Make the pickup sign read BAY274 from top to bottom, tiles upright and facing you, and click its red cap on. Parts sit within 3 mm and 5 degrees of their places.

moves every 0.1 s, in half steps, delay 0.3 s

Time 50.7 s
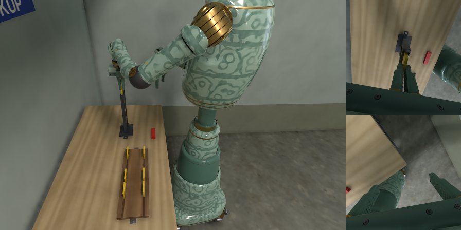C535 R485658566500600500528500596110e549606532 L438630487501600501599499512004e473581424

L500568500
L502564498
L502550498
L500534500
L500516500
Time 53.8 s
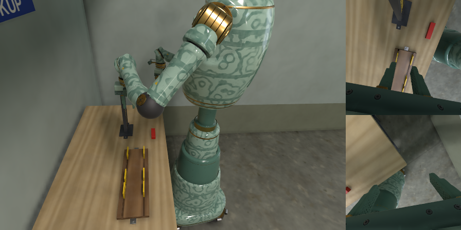C535 R485658566500600500528500596110e549606532 L455636448500600502599499512032e488588383

L535564420
L535564420
L535564422
L535564422498498500500
L536564424
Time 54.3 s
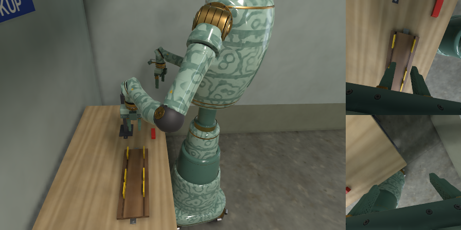C535 R485658566500600500528500596110e549606532 L464653427500600501599500512032e504587366

L534568427
L530576437
L523584450
L516584469
L508574485
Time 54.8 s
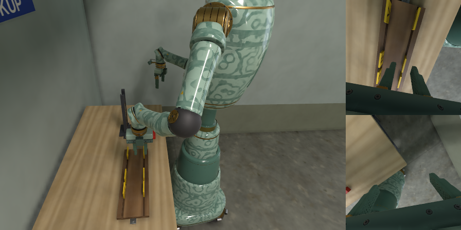C535 R485658566500600500528500596110e549606532 L473671406500600500599500513032e514582357

L501556496
L500538500
L500518500
hold
L500500500
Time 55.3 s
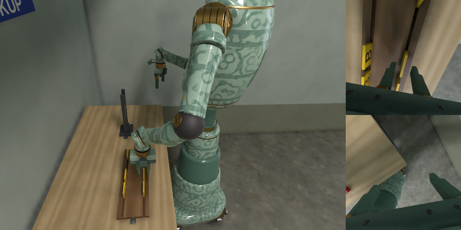C535 R485658566500600500528500596110e549606532 L476691398500600500599500513032e517588362

hold
L500500500500500500467
L500498500
hold
hold
hold
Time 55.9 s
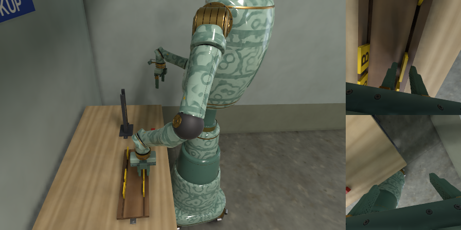C535 R485658566500600500528500596110e549606532 L476694398500600500599500513011e517589364

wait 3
L500480500
L500456502
L497428508
L493410519
L485402536e489472477
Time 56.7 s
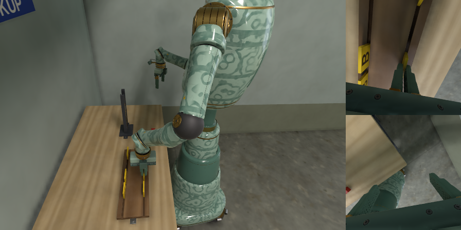C535 R485658566500600500528500596110e549606532 L476692398500600500599500513004e517588363

L477404552e481486493
L471412565
L466420575
L465424582
L465424582
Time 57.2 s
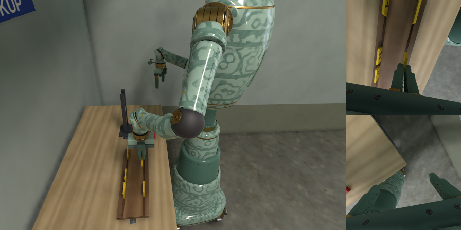C535 R485658566500600500528500596110e549606532 L473669405500600500599500513004e514581356

L465424580502502500500
L465426580
L463426580
L463426580
L463428584
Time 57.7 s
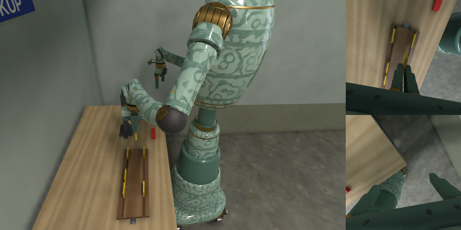C535 R485658566500600500528500596110e549606532 L465649426500600501599500513004e503585365

L462436586
L460446590
L457456595502500500500e442490593
L455466599e454492601
L456478601
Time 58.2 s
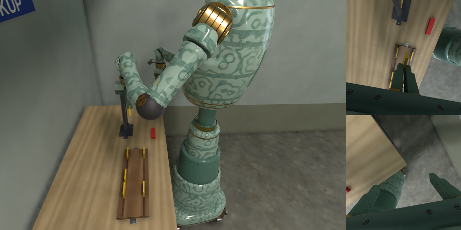C535 R485658566500600500528500596110e549606532 L455630448500600501599500512004e485585383

L456492603
L457502597
L466508575
L477508552
L489506526
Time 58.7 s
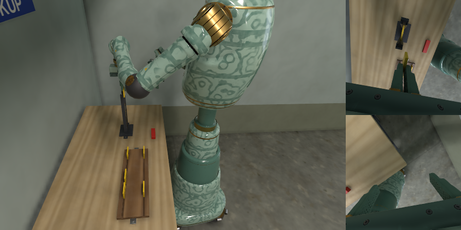C535 R485658566500600500528500596110e549606532 L443622475501600501599499512004e473582410

hold
hold
hold
L500512498
L500524498
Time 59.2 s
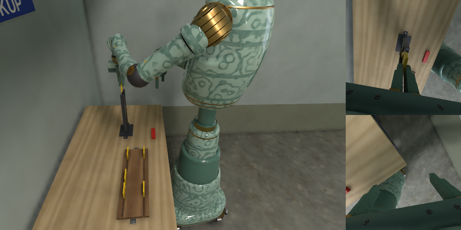C535 R485658566500600500528500596110e549606532 L438624487501600501599499512004e472579423

L502530500
L502532500
L500546498
L500560500
L502570500
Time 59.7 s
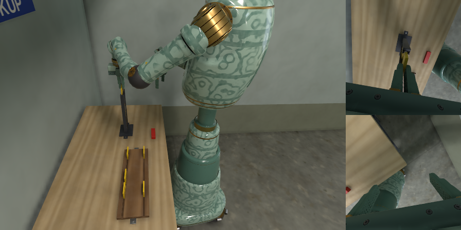C535 R485658566500600500528500596110e549606532 L438628487501600501599499512004e473581423

L502572500
L500558500
L500540500
L500520500
hold
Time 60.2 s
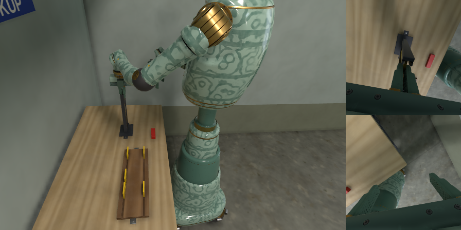C535 R485658566500600500528500596110e549606532 L438644487501600501599499512004e477584425

hold
L502500500500500500514
hold
hold
L500498500
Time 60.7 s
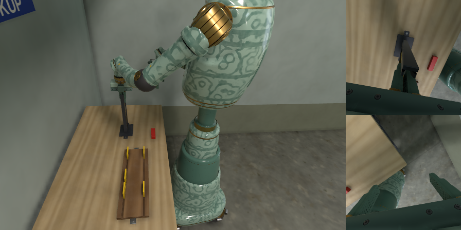C535 R485658566500600500528500596110e549606532 L438650487500600501599500512004e478585426

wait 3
L500478500500500500514
L500452500
L500424498
L501406492
L506404473
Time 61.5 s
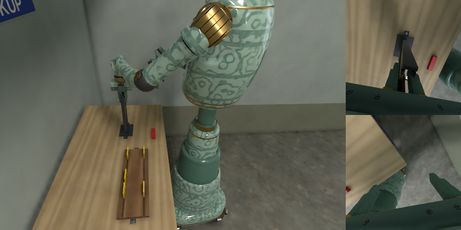C535 R485658566500600500528500596110e549606532 L438648487500600501599499512018e478585426

L511416450
L517454421
L520492400e515514407
L523520394e531520405
L524534396e539518408
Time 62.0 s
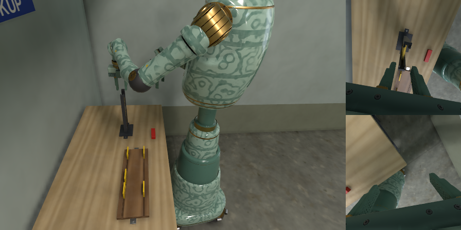C535 R485658566500600500528500596110e549606532 L439626482500600502599500512032e473582418

L522544400e546516413
L521552402e549516420
L521558406
L520562410
L518566413498500500500
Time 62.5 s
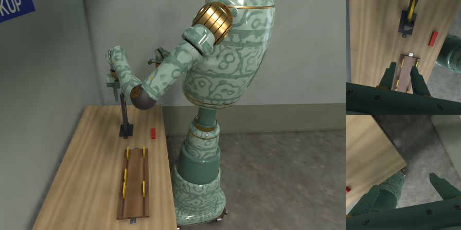C535 R485658566500600500528500596110e549606532 L444630455500600502599500512032e481586393

L518568415
L518568415
L518568415
L519568417
L519568417498498500500
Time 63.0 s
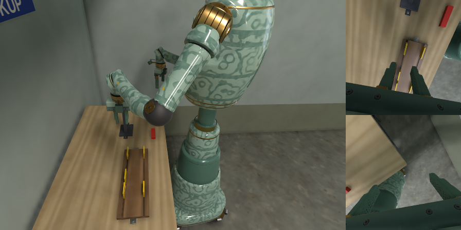C535 R485658566500600500528500596110e549606532 L449647431500600501599500512032e495588375

L519568417
L517570421
L515578431e526510500
L510588444
L507588465
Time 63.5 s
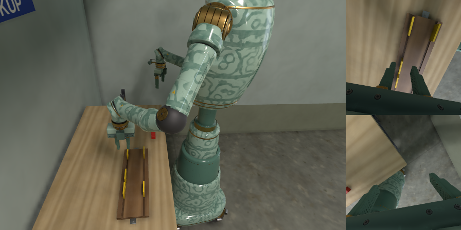C535 R485658566500600500528500596110e549606532 L453666409500600500599500513032e505586365

L504578483
L503558495
L502540502
L501520504
hold
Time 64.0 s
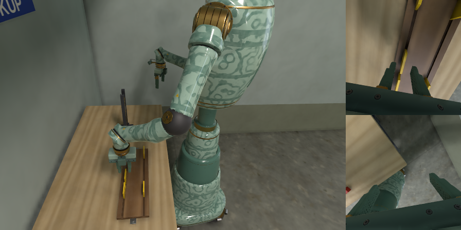C535 R485658566500600500528500596110e549606532 L455688396501600500599499513032e508591370

hold
hold
L500500500500500500467
hold
hold
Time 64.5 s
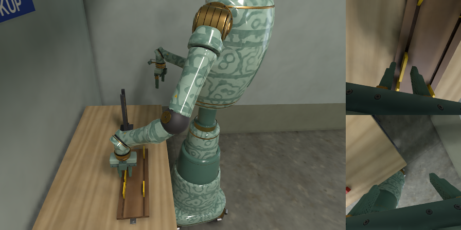C535 R485658566500600500528500596110e549606532 L455694396500600500599500513032e507593374

hold
hold
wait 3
L500480500
L500456502
L499430508
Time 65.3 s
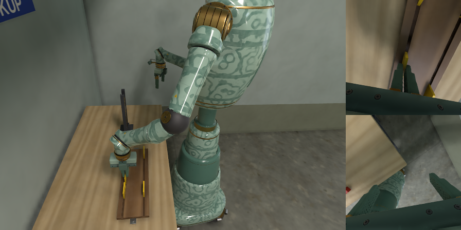C535 R485658566500600500528500596110e549606532 L455694396500600500599500513004e507593374

L498412516
L495402533
L491404550
L487412564
L484420575
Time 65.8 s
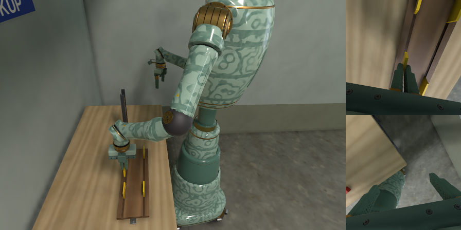C535 R485658565500600500528500596110e549606532 L455680398499600500599501513004e508588366

L483422581
L483424583
L483424583
L483424583502502500500
L483424581
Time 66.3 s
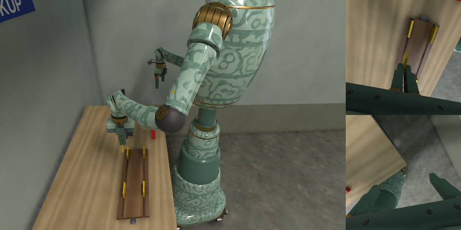C535 R485658566500600500528500596110e549606532 L452657415500600500599500513004e502585366

L485426581
L484430585e444498562
L483436591e443494571
L479446596e442490579
L480456600502500500500e448488586
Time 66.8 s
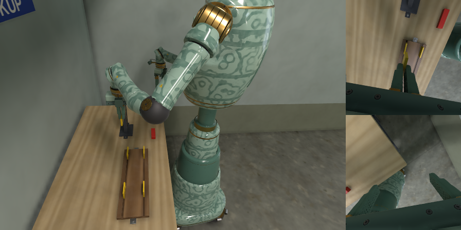C535 R485658566500600500528500596110e549606532 L448637437500600501599500512004e489585377

L480468604e457488593
L479480606e468488600
L479492608e478490604
L480502602e488492601
L485508581
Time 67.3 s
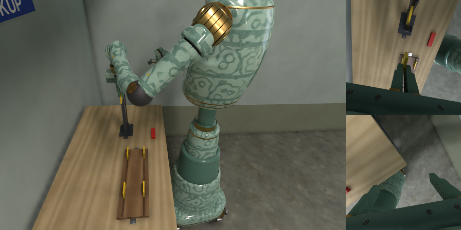C535 R485658566500600500528500596110e549606532 L443624463501600501599499512004e475583399

L489508554
L495504525
L499502506
hold
hold
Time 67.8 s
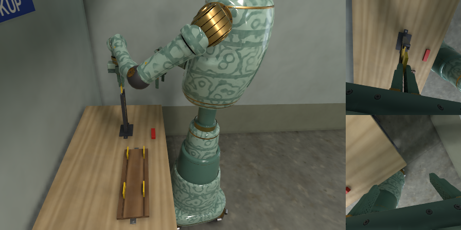C535 R485658566500600500528500596110e549606532 L438624486501600501599499512004e472580423

L500512500
L500522498
L500526498
L500528498
L500540500
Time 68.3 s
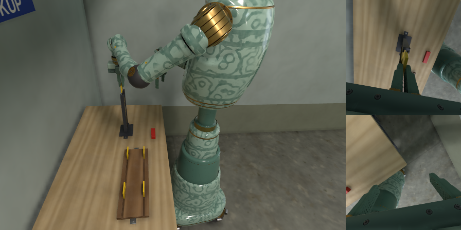C535 R485658566500600500528500596110e549606532 L438625487500600502599499512004e473580424

L500552502
L500548500
L500534500
L500518500
hold
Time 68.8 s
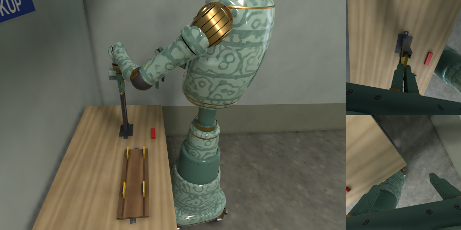C535 R485658566500600500528500596110e549606532 L438635487500600501599499512004e475583425

hold
L500500500500500500514
hold
hold
hold
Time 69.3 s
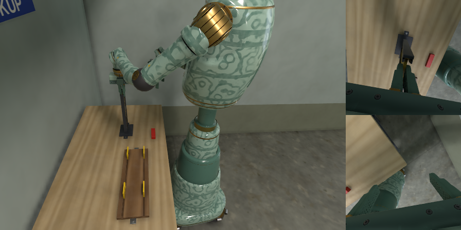C535 R485658566500600500528500596110e549606532 L438640487500600501599499512004e476584425

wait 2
L502478500500500500534
L504452499
L520428497
L542422494
L571450490
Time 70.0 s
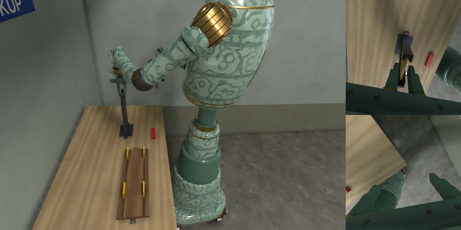C535 R485658566500600500528500596110e549606532 L438637487500600501599500512033e476584425

L593492487
L599534486e538540468
L591560487e551548475
L575580489e558546480
L561592491
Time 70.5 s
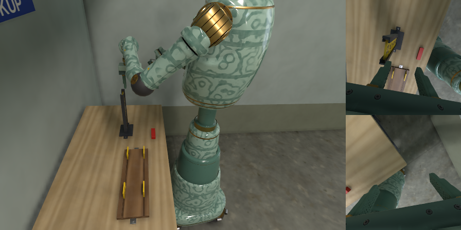C535 R485658566500600500528500596110e549606532 L454626484500600502599500512052e476585417

L548600493
L540604494498500500500
L533606493
L531604494
L530606496
